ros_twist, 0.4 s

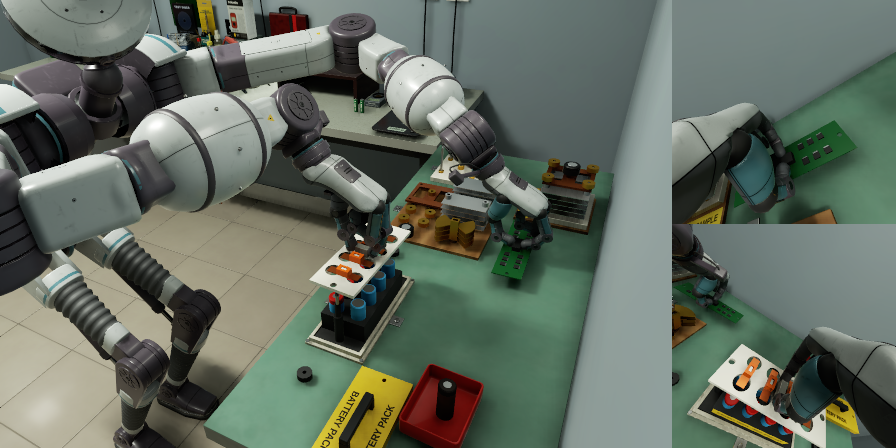R 726 -16 153, 1 0 -100, 100 -7 1, 9, tips 23 39 152, 23 80 154, 9 56 79. L 953 260 32, 6 1 -100, -100 -5 -6, 3, tips 25 -41 133, 28 -72 135, 9 -56 79. Base. Camera 1040 -680 674, -40 74 -54, 89 45 -5

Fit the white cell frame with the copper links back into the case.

right_twist: {linear: {x: 0.000, y: -0.002, z: -0.022}, angular: {x: 0.00, y: 0.00, z: 0.00}}
right_gripper: {position: 0.000}
right_thumb: {thumb_x: -0.004, thumb_y: -0.001, thumb_z: -0.001}
right_index: {index_x: 0.000, index_y: 0.000, index_z: 0.000}
right_middle: {middle_x: 0.000, middle_y: 0.000, middle_z: 0.000}
left_twist: {linear: {x: 0.000, y: 0.000, z: 0.000}, angular: {x: 0.00, y: 0.00, z: 0.00}}
left_gripper: {position: 0.000}
left_thumb: {thumb_x: 0.000, thumb_y: 0.000, thumb_z: 0.000}
left_index: {index_x: 0.000, index_y: 0.000, index_z: 0.000}
left_middle: {middle_x: 0.000, middle_y: 0.000, middle_z: 0.000}
cmd_vel: {linear: {x: 0.000, y: 0.000}, angular: {z: 0.000}}
